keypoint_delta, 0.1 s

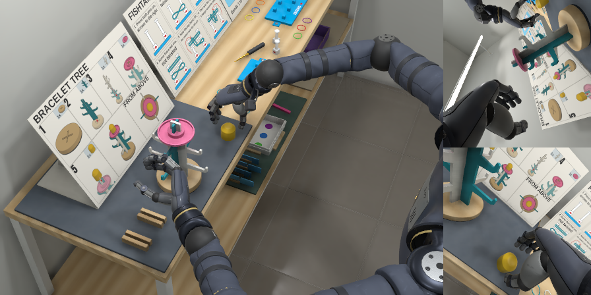R 22 1245 1231, 0 100 0, -94 0 33, 58, tips 15 10 124, 21 83 126, 4 83 126, -12 84 122, -27 86 109. L -171 1098 913, -91 0 42, -40 25 -88, 34, tips 15 -22 125, 21 -71 125, 4 -71 125, -13 -72 121, -28 -74 109. Camera 1311, 0 74 67, 100 0 0

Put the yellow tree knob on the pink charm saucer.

R501526500479500508521500493t500512500i500489500m500488500r500488500l500489500 L500500500498502496501499504t500501500m500500500r500500500l500500500
